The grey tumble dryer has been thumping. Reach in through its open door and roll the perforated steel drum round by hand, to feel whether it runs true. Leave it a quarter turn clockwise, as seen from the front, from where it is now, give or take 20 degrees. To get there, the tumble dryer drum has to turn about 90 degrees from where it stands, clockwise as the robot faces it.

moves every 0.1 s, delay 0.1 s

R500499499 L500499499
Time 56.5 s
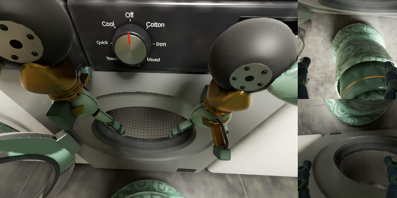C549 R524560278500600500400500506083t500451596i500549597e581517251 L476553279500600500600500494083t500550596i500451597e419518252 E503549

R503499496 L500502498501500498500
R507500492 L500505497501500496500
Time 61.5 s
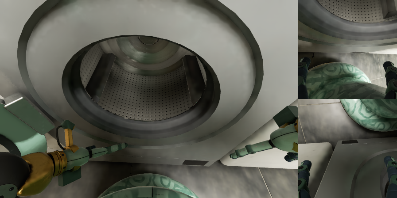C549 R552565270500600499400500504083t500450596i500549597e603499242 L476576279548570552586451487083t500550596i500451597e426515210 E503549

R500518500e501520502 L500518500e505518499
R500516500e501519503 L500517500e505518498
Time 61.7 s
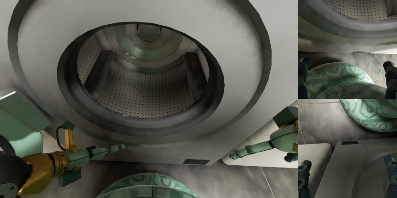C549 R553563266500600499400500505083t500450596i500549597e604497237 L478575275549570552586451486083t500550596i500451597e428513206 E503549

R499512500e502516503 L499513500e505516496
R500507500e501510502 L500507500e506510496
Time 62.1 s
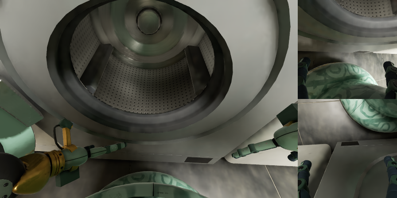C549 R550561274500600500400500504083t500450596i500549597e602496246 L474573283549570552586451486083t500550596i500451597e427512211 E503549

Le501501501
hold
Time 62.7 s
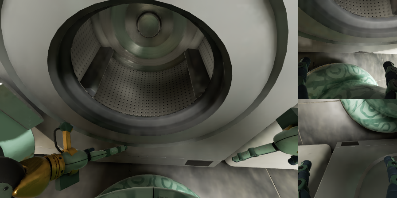C548 R550562274500600499400500504083t500450596i500549597e602497246 L474573282549570552586451486083t500550596i500451597e427513211 E503547

hold
hold
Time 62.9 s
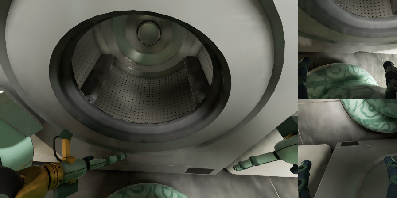C546 R550563273500600499400500504083t500450596i500549597e602497246 L474574282549570552586451486083t500550596i500451597e427513211 E503546

hold
L502499504500503501500t500491500i500512500
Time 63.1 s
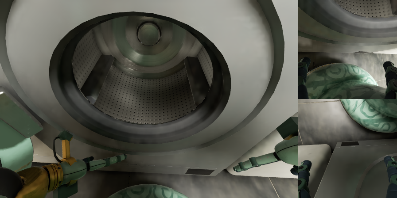C546 R550563273500600499400500504083t500450596i500549597e602498246 L474574282549570552586451486083t500550596i500451597e427513211 E503546

L506498509500506503500t500488500
L510496515500509506500t500489500i500510500
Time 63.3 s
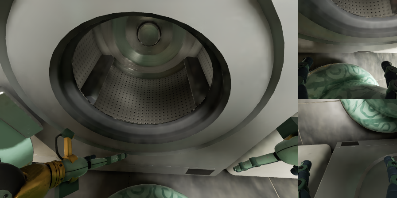C546 R550563273500600499400500504083t500450596i500549597e602498246 L475574284549571550586453482071t500542597i500460597e427515213 E503546

L514494520501512509500t500489501i500516501
L514495523502513511500t500502500i500502500
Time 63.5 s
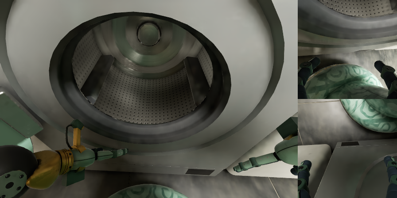C546 R550563273500600499400500504083t500450596i500549597e602498246 L478573288549574546587459474060t500536597i500465598e429519217 E503546

L513497524502513512500t500502499
L510499524502512513500t500502499
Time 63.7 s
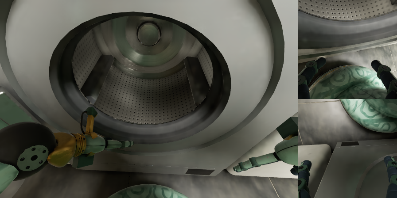C546 R550563273500600499400500504083t500450596i500549597e602498246 L481572294546578542588467465060t500538597i500467598e431523222 E503546

L507500524503510514500t500485500i500523496
L504502524505508515500t500499500i500498499
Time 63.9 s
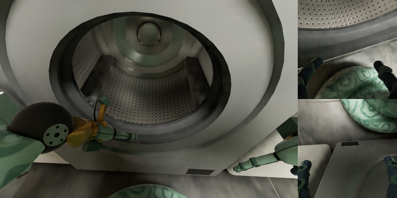C546 R550563273500600499400500504083t500450596i500549597e602498245 L483572299541582541588478457053t500534597i500470597e433527228 E503546

L502503524506508515500
L500502524506507515500i500487500
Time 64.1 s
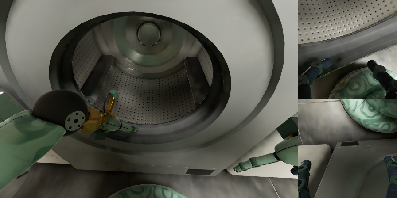C546 R550563273500600499400500504083t500450596i500549597e602498245 L483573305533584542587490451053t500534597i500470597e436530233 E503546

L499501524507505515500
L497501524508504516500e508506521
